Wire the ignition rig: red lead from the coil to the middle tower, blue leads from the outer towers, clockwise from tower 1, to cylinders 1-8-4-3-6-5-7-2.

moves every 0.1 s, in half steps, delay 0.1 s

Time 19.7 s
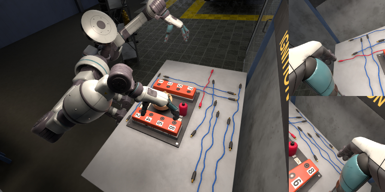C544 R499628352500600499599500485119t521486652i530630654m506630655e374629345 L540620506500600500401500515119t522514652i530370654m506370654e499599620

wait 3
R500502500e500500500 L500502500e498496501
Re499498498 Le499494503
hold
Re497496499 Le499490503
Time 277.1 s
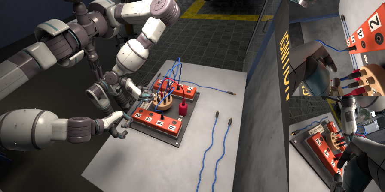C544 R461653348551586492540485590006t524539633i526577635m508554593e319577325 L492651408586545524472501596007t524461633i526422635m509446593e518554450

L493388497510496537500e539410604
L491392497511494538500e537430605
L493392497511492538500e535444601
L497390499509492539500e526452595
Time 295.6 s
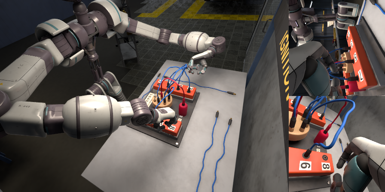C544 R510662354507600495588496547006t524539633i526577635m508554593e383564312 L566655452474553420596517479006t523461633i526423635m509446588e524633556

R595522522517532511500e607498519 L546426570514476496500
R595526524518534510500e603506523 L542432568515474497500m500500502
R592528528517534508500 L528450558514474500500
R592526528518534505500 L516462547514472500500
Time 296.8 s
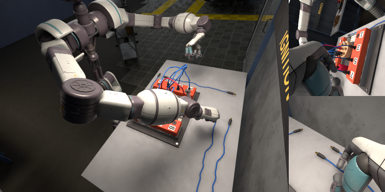C544 R567682376507594534597501477006t524539633i526577635m508554593e440576331 L568646476513580441587520546006t524461633i526423635m509446593e513614596

R577544534515532493500 L455534508511470514500
R566546529512528492500e532584541 L456534509511470514500
R549546521509522492500e523572535 L456532509510468515500
R532542513506516494500e512560526 L456532509508470516500
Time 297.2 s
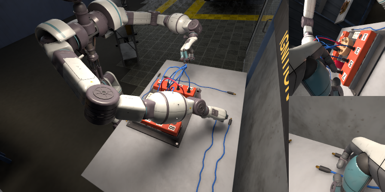C544 R583690384519589541590501457006t524539633i526577635m508554593e449592339 L559652478517586452572523566006t524461633i526423635m509446593e506609606

R513530506 L456532509505472516500
R503512498 L461528506504474514500
L468522506505478511500
L476520506504484509500
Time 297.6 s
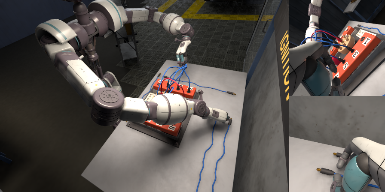C544 R586694385522588542588500453006t524539633i526577635m508554593e451600343 L550659480516590460554526580006t524461633i526423635m509446593e500602613

L486512504502490506500
hold
hold
hold
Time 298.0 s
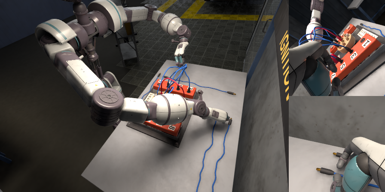C544 R585695385523588542588500453006t524539633i526577635m508554593e451600343 L548661481515591462548526583006t524461633i526423635m509446593e498599616

R509506511
R519510521502498499500
R521516529502496499500
R521520525500496500500
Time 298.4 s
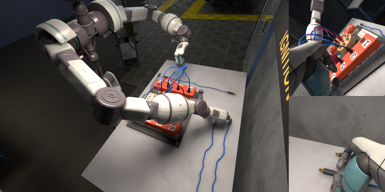C544 R588696387522588543589500453006t524539633i526577635m508554593e453601345 L548661481515591462549526583006t524461633i526423635m509446593e498599616

R514522517
R507522510
R501520502
R500514500
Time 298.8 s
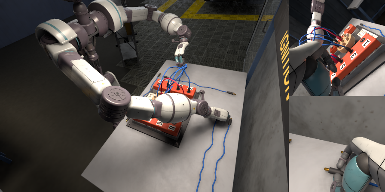C544 R590701391521588543589500455006t524539633i526577635m508554593e456604349 L548661481515591462549526583006t524461633i526423635m509446593e498599616

R500508500
hold
hold
R500508500t498499501
Rt498501501i500499501
